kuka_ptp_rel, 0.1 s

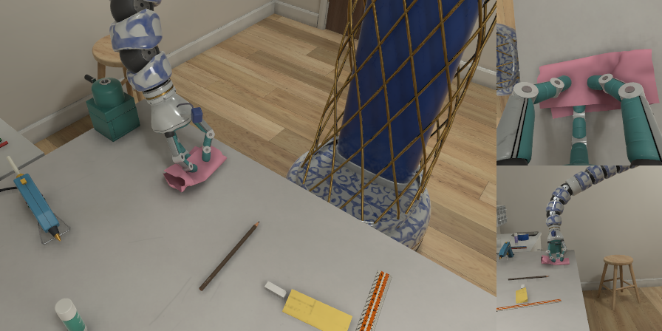R joints 65 16 -31 -3 -13 -22 31, 705 -118 19, -7 42 -90, 84 -47 -28, 23, tips 0 -21 146, 18 10 146, -15 9 145. Torso joints 734. Camera 1129 370 618, -56 -46 -69, -64 77 1

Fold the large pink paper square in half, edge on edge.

PTP_REL {A1 0.94, A2 0.12, A3 -0.39, A4 -0.40, A5 0.19, A6 0.51, A7 -0.14}
GRIP(33.5)
SET_thumb({thumb_x 0.0, thumb_y -5.4, thumb_z 0.0})
SET_index({index_x 4.9, index_y 2.8, index_z 0.0})
SET_middle({middle_x -6.6, middle_y 4.3, middle_z -0.3})
